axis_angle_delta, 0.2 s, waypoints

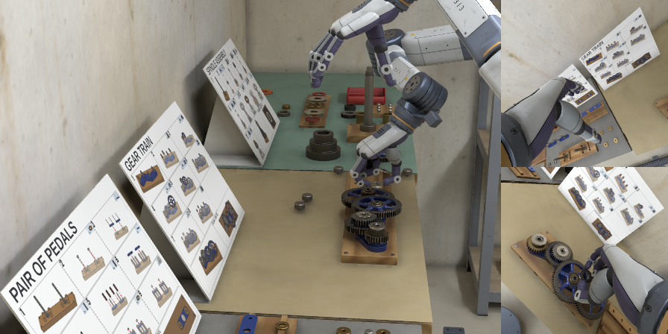R 396 -10 100, 0 0 -100, 95 30 0, 16, tips 17 24 107, 18 67 108, 6 44 67, -10 41 59, -22 41 54. L 440 338 417, 0 0 -100, -100 0 0, 96, tips 15 12 123, 21 -106 124, 4 -106 125, -13 -107 122, -28 -104 102. Base. Camera 415 1651 727, 14 -93 -33, -99 -14 -2

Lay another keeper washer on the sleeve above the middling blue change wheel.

right position: -0.4 0.6 0.0; rotation: -0.10 -0.53 0.84 0.4; gripper: 1.3; thumb: 0.0 0.1 -0.1; index: 0.0 -0.3 -0.1; middle: 0.0 0.0 0.0; ring: 0.0 0.0 0.0; little: 0.0 0.0 0.0
left position: 0.0 -0.1 0.0
base: 0.0 0.0 0.0
